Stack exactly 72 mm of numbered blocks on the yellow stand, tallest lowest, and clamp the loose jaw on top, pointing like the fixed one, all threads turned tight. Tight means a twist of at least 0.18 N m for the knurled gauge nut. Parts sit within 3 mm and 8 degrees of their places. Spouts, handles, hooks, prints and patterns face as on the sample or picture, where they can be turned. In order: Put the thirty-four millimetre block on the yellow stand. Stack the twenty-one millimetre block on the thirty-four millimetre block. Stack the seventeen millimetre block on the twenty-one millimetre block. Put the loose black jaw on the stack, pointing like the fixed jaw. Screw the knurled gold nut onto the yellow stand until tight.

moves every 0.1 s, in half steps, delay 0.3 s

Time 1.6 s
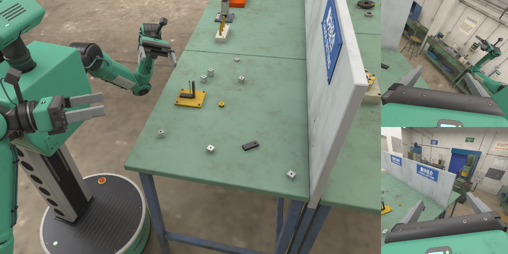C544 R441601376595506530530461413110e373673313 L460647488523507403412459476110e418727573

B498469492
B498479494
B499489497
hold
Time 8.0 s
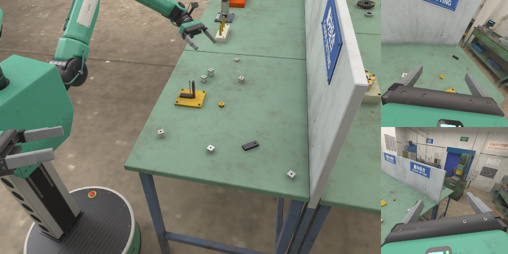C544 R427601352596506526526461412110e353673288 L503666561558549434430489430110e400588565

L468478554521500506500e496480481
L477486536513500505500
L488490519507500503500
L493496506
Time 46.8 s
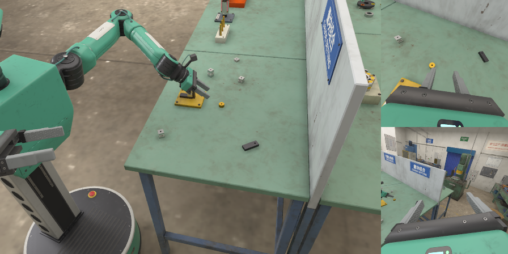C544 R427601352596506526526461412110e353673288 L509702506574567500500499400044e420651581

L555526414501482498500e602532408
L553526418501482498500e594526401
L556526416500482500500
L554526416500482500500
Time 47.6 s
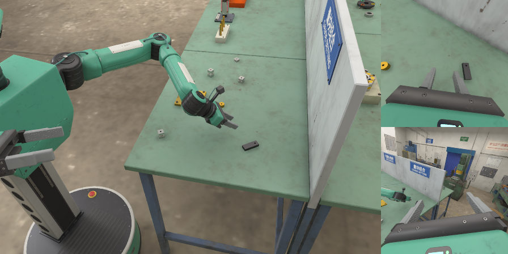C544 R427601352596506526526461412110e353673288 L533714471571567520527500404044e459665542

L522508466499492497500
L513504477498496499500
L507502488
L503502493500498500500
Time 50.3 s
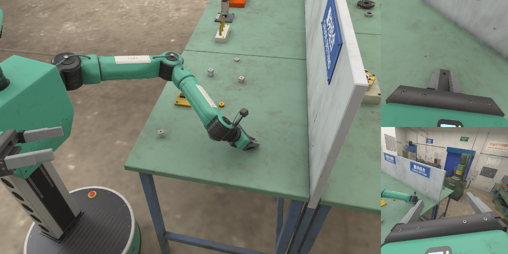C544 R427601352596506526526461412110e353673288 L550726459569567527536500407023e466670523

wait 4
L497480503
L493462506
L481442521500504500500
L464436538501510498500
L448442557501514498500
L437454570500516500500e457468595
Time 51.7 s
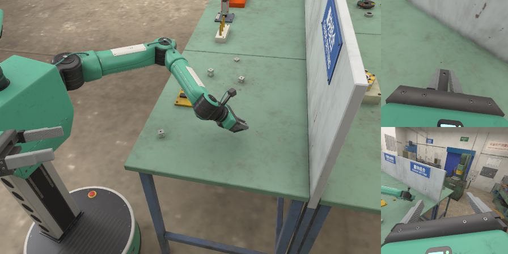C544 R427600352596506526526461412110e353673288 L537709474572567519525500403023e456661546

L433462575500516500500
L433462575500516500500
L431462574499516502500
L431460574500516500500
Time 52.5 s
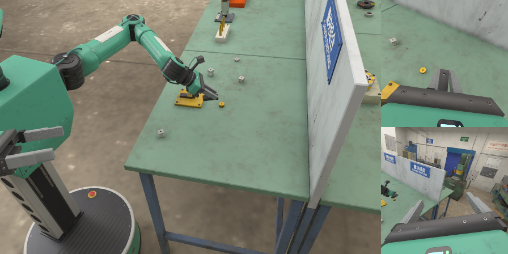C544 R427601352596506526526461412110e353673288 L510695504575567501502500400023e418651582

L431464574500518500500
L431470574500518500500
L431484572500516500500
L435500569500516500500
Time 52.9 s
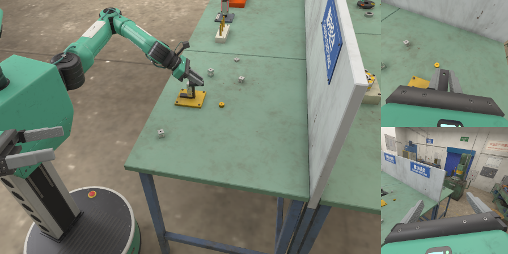C544 R427601352596506526526461412110e353673288 L496687520574567493490500400023e390646591

L445514558500514500500
L459518544500510500500e430490492
L472518528502508501500e457496494
L481514516e476492495
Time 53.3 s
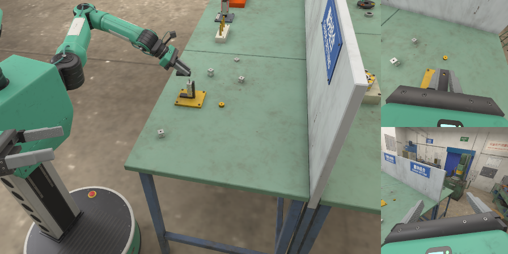C544 R427600352596506526526461412110e353673288 L483687534573567484479500402023e364641591

L488510510500502500500e486494497
L491504507
L494500504500502500500
hold
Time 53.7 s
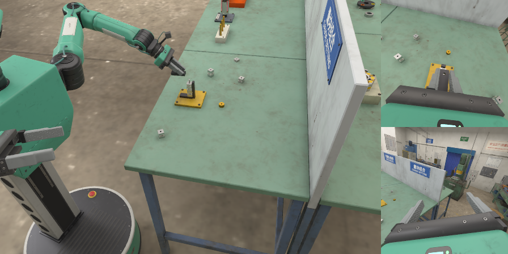C544 R427601352596506526526461412110e353673288 L478690539572567482475500403023e357639590

hold
L498496499
hold
hold
hold
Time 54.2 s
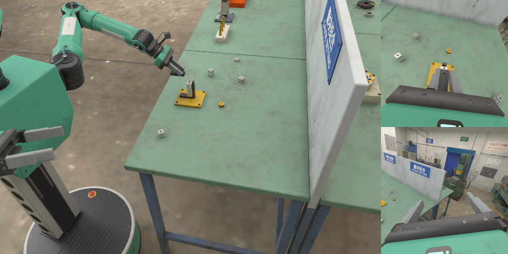C544 R427601352596506526526461412110e353673288 L478691539572567481474500403023e356639590

hold
hold
L496496499
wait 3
L513500494
L530502490
L537508488
L531512491500502500500
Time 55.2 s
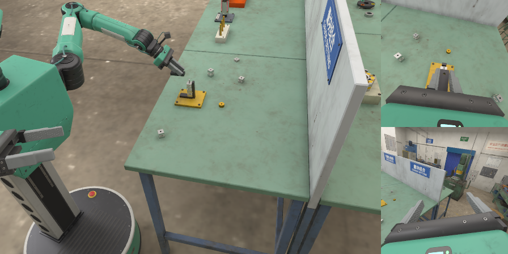C544 R427601352596506526526461412110e353673288 L479691539572567481474500403023e357639590

L516514493
L503512497
L496512499
L496512499
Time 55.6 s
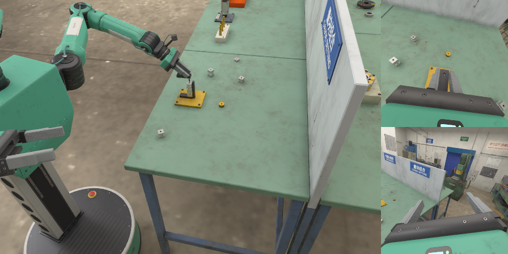C544 R427601352596507526526461412110e353673288 L486694537571567480474500404023e365641592

L496516499
L496522499
L496522499
L498518499
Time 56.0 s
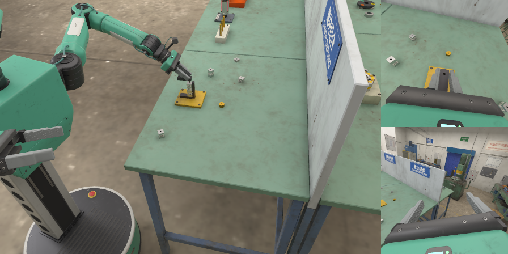C544 R427601352596506526526461412110e353673288 L486696537572567480474500404023e366641592

hold
hold
L496500499
L498500499500500500521
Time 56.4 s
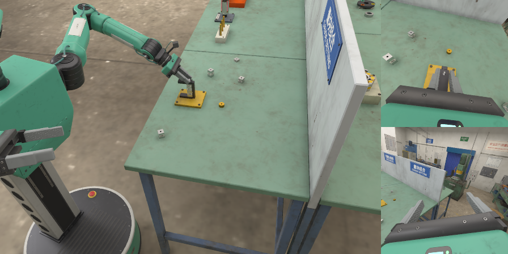C544 R427601352596506526526461412110e353673288 L486701537572567480474500404023e367642592

hold
L498500499
hold
L496494499
L499480497501498503500
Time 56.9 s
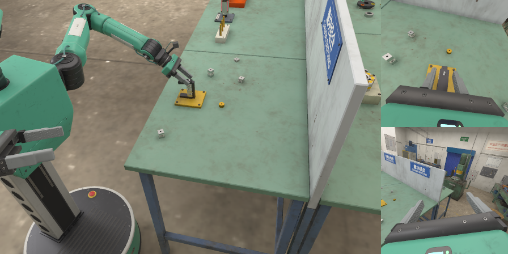C544 R427601352596506526526461412110e353673288 L486701537572567480474500404044e367642592

L503466497502496507500
L521470489501492515500
L541486482500486523500
L555506474499482530500
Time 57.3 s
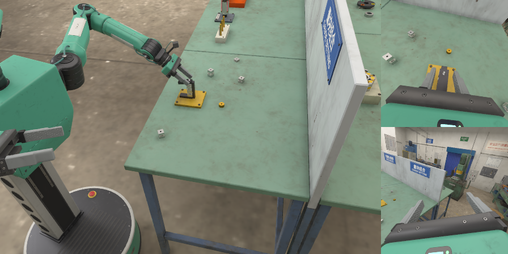C544 R427601352596506526526461412110e353673288 L486699536571568481475500403044e368641592

L559518474500480532500
L558520473500480532500
L556520470500480534500
L556520470500480532500
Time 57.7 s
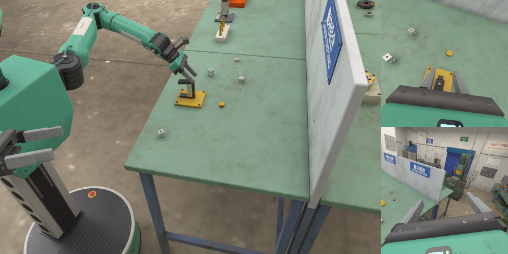C544 R427601352596506526526461412110e353673288 L495698533559580488485496401044e389643591

L556520470500480532500
L551524473500480532500
L544530476500480532500
L533538481500480532500
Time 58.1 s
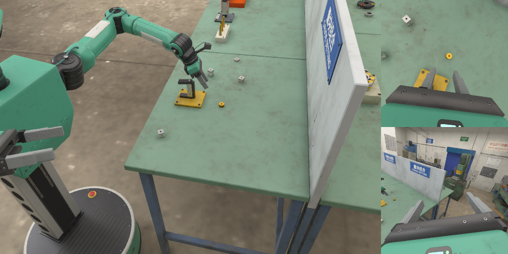C544 R427601352596506526526461412110e353673288 L508703527539592495501494400044e414649584

L523542485500482532500
L510542491502484529500e556514460
L502538494500486522500
L499528497501490513500
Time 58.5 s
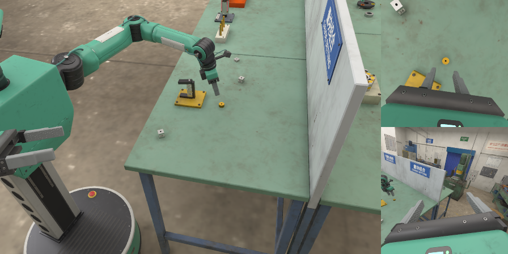C544 R427601352596506526526461412110e353673288 L516710522517599499516496401044e431655574

L496520499501494509500
L496510499500498506500
L497506501
hold
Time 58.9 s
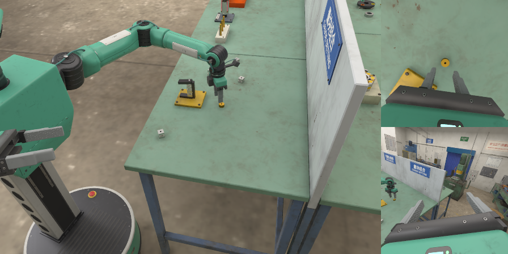C544 R427601352596506526526461412110e353673288 L517718521502600500525500403044e437656569

L498498499500498500500
hold
hold
hold
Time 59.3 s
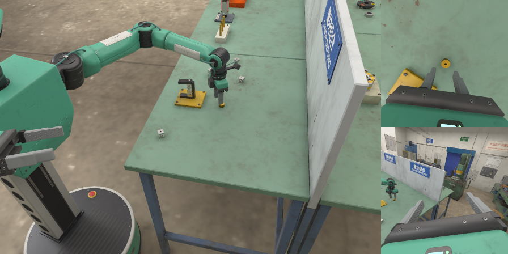C544 R427601352596506526526461412110e353673288 L517720521500600500526500403044e437657569

L500508500
L503520499
L508528501
L512526502
L510522502
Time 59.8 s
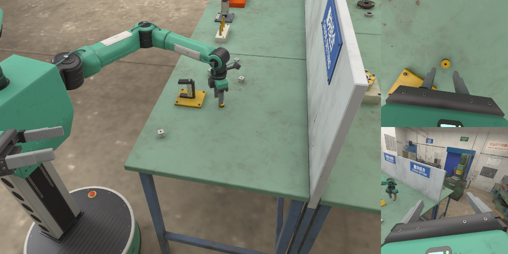C544 R427601352596506526526461412110e353673288 L518721521500600500527500404044e438657568

L508516501
L504506501
hold
hold
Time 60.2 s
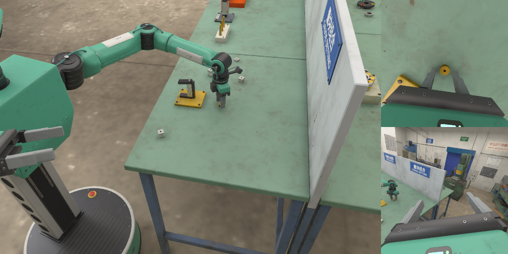C544 R427601352596506526526461412110e353673288 L520727522499600500527500404044e439659567

L498496499500500500460
L498498499500500500460
L498498499500500500462
hold
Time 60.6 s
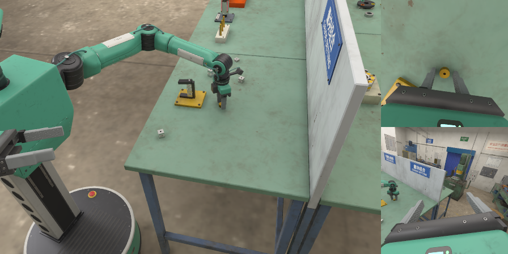C544 R427601352596506526526461412110e353673288 L521727522500600500527500404044e440659566

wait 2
L498482499
L496462499501498498500
L494436500501496498500
L486418503500492500500
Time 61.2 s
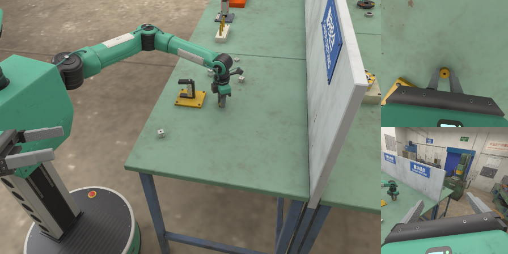C544 R427601352596506526526461412110e353673288 L521727522499600500527500404025e440659566

L473406509500486500500
L459406512500480500500
L442416518500472500500
L429430524499468502500
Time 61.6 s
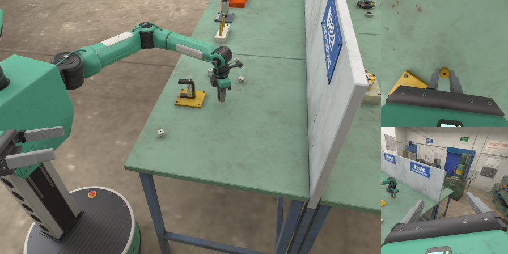C544 R427601352596506526526461412110e353673288 L519714522500600500531500405025e437655569

L418448529499466502500
L415464527499464502500
L415474527500464500500
L420480525500468500500
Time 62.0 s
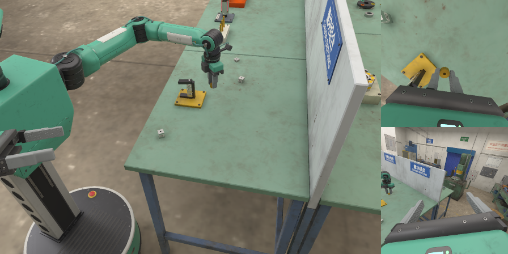C544 R427601352596506526526461412110e353673288 L507698527500600500549500413025e426651577

L432484521499474502500e448494525
L447488516499478502500e460500519
L464492510500486500500
L476492508500490500500
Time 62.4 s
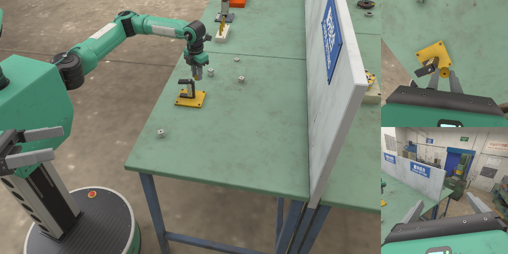C544 R427601352596506526526461412110e353673288 L492693532501600500567500426025e415649583

L483496504
L489496502500496500500
L493496502
L496496500
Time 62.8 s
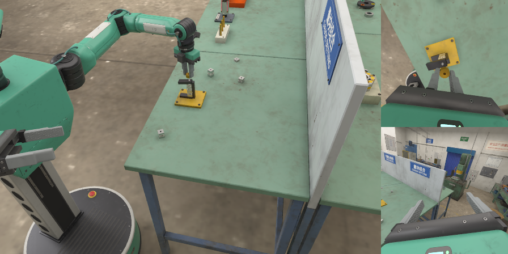C544 R427601352596506526526461412110e353673288 L484692534500600500575500434025e407648586

hold
hold
hold
hold
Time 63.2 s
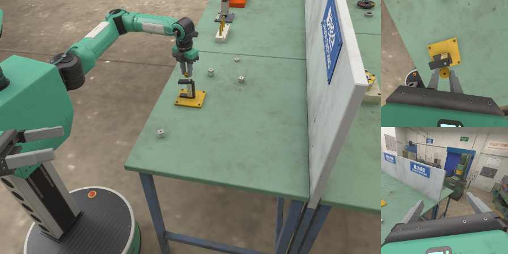C544 R427601352596506526526461412110e353673288 L483691535500600500576500435025e406648587

hold
L502502505
L507508509
L509510510
L505512508
L502510505
L497508501
L498508499
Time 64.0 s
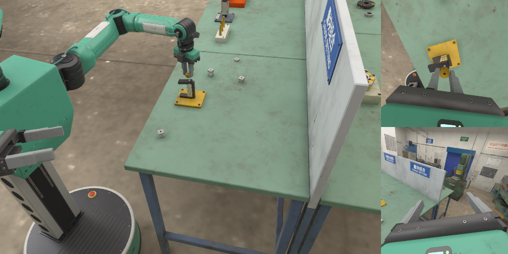C544 R427601352596506526526461412110e353673288 L485694537500600500576500435025e406648587

L498508499
L499508497
L496508499
L496508499
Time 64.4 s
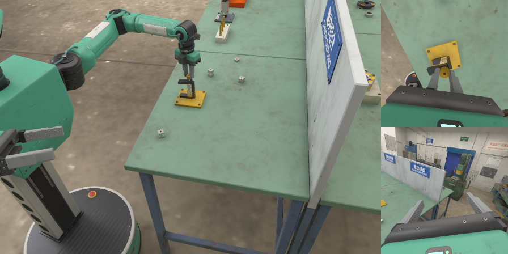C544 R427601352596506526526461412110e353673288 L485696537500600500576500435025e406648587

L498508499
L498504499
hold
hold
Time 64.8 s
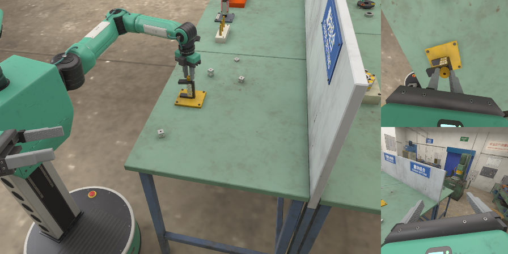C544 R427601352596506526526461412110e353673288 L485698537500600500576500435025e406648587

L498502499500544500500
L498502499502588501500
L498502499502612501500
L498502499500614500500
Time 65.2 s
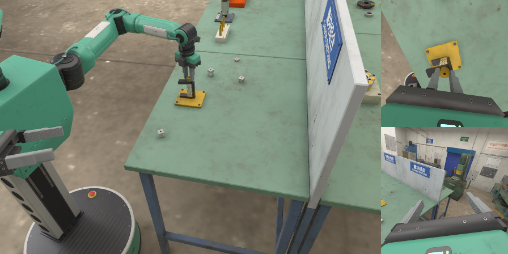C544 R427601352596506526526461412110e353673288 L485699537500600500569500428025e406648587

L499502497501614498500e504504500
L499502497501614498500
L499502497501614498500
L499502497503612499500
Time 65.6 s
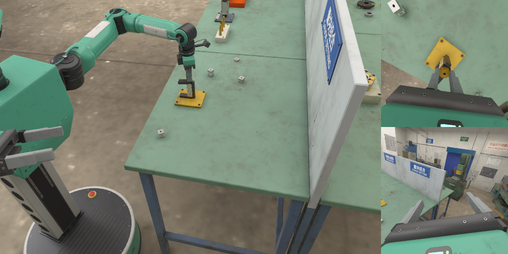C544 R427601352596506526526461412110e353673288 L485699537500600500497500400025e406647587

L499502497501612498500
L499502497501614498500e504504500
L500502496501614498500
L498502495501614498500
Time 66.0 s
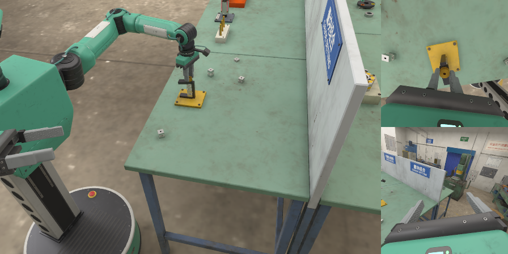C544 R427601352596506526526461412110e353673288 L485699537500600500427500432025e406647587

L498502495501614498500
L498502495501614498500
L498502495501612498500e502504501
L497502497501612498500
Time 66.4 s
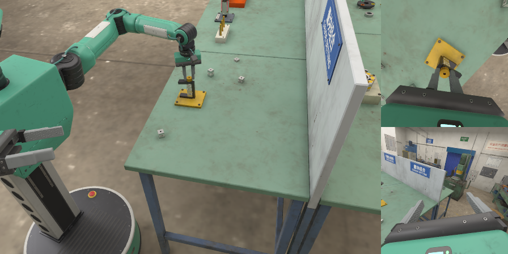C544 R427601352596506526526461412110e353673288 L485699537500600500400499506025e406647587

L495502496499614497500
L495502496498614499500
L495502496500614500500
L495502496500612500500e504504500
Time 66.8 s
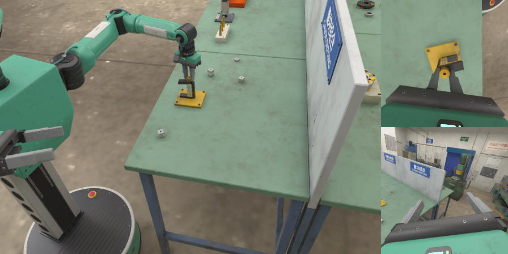C544 R427601352596506526526461412110e353673288 L485699537500600500427500569025e406648587

L495502496500614500500
L495502496500606500500
L494502498500568500500
L494502498500528500500
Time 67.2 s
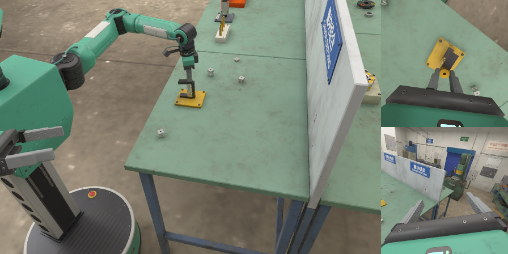C544 R427601352596506526526461412110e353673288 L485699537500600500509500600025e406648587

hold
hold
L494502498500500500511
hold
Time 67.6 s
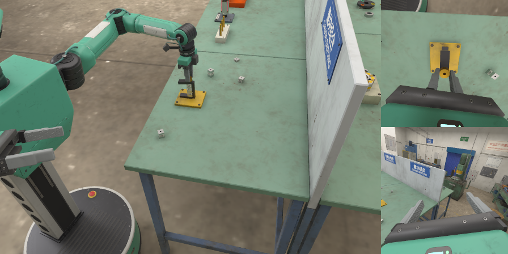C544 R427601352596506526526461412110e353673288 L485699537500600500539500592025e406648587

hold
hold
L498498499500494500500
L498498499500456500500
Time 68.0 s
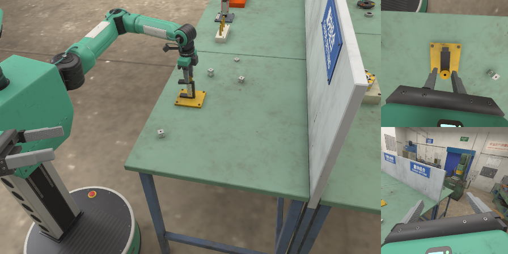C544 R427601352596506526526461412110e353673288 L485699537500600500539500592036e406648587

L498498499500414500500
L498498499500392500500e506508500
L498498499500386500500
L498498499498386499500
L498498499498388499500
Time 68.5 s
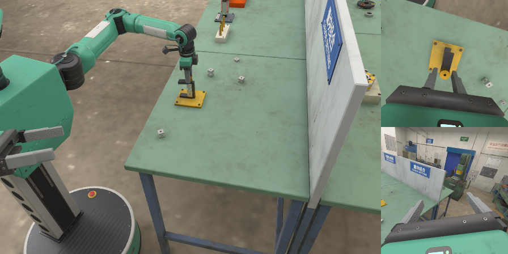C544 R427601352596506526526461412110e353673288 L485699537500600500500500600036e406648587

L498498499500388500500
L498498499500386500500
L498498499500386500500
L498498499498388499500
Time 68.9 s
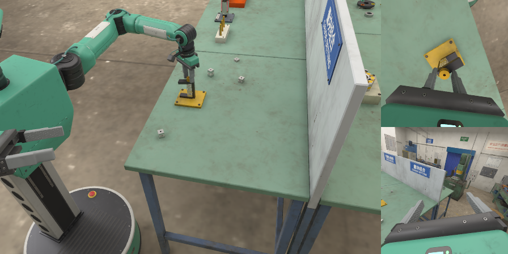C544 R427601352596506526526461412110e353673288 L485700537500600500434500576036e406648587

L496498499498386499500e502504501
L496498499500386500500
L498496499500386500500
L498498499500386500500
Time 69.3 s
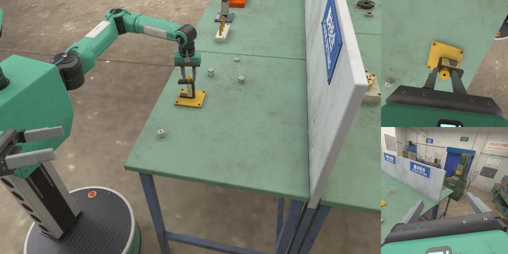C544 R427601352596506526526461412110e353673288 L485700537500600500400500495036e406647587

L498498499500386500500
L496498499500388500500e504504500
L496498499500388500500
L498496499500388500500
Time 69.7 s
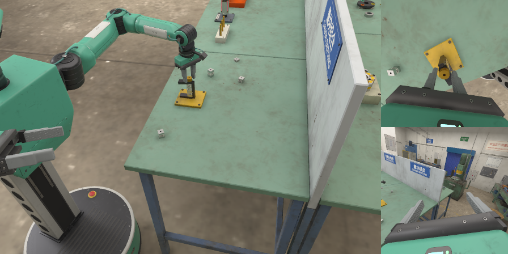C544 R427601352596506526526461412110e353673288 L485700537500600500436500423036e406647587

L498496499500386500500
L498498499500386500500
L496498499500386500500e501506503
L498498499500388500500
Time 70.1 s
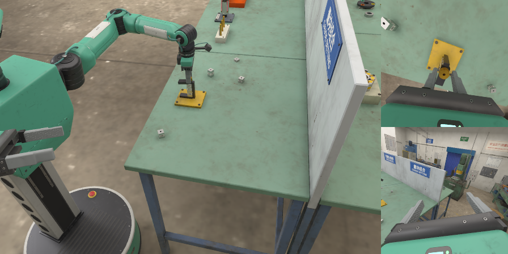C544 R427601352596506526526461412110e353673288 L485700537499600500510500401036e406647587

L498496499501388498500
L498498499500386500500
L496498499500388500500
L498498499500392500500
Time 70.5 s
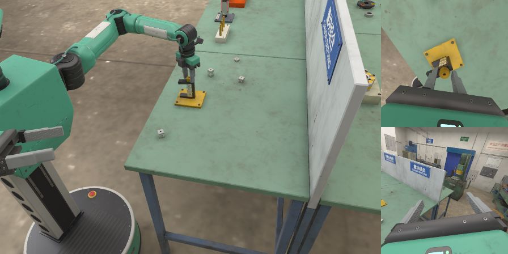C544 R427601352596506526526461412110e353673288 L485699537499600500573500431036e406648587

L498498499500412500500
L498498499500436500500
L496498499500466500500
hold
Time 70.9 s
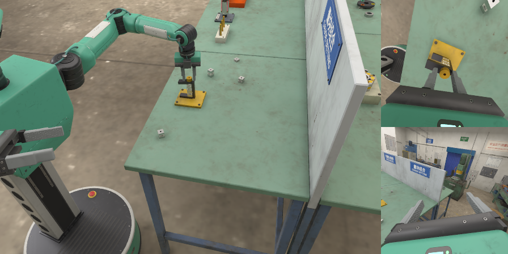C544 R427601352596506526526461412110e353673288 L485700537500600500599500513036e406647587

hold
L498496499500500500464
hold
hold
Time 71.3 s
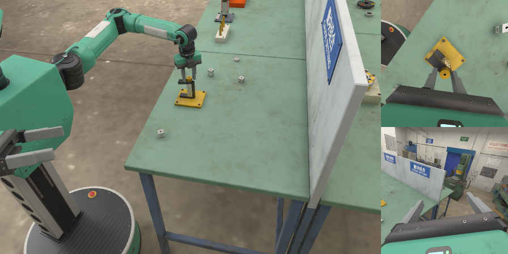C544 R427601352596506526526461412110e353673288 L485700537499600500594501533036e406647587

hold
L496498499500508500500
L496498499500544500500e504510501
L496498499500582500500
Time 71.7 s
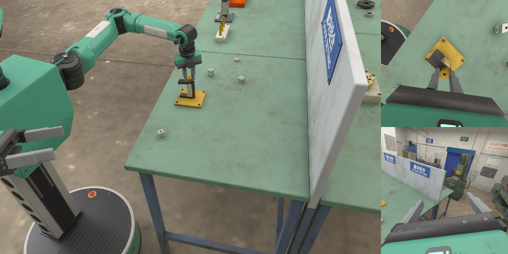C544 R427601352596506526526461412110e353673288 L485700537499600500594501534024e406647587

L496498499500602500500
L496498499501608498500
L498498499501608498500
L498498499500608500500
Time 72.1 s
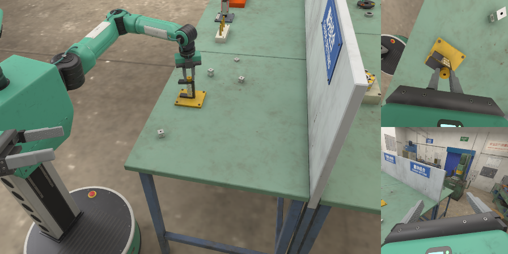C544 R427601352596506526526461412110e353673288 L485700537499600500600501496024e406648587

L498498499500608500500
L498498499501608498500
L498498499501608498500e504506500
L498498499500608500500
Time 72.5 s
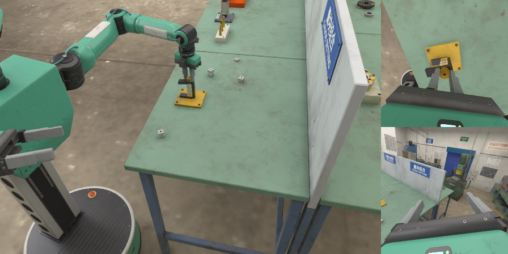C544 R427601352596506526526461412110e353673288 L485700537499600500575501434024e406647587

L499498497500606500500
L499498497501608498500
L499498497501608498500
L499498497500608500500
